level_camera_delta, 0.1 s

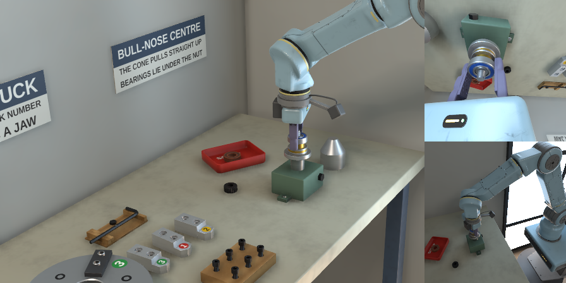R 146 561 1287, 0 100 0, -30 0 -95, 39. Camera 680, -2 39 92, 100 5 0

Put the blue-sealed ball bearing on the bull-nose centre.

R500502500499499499514
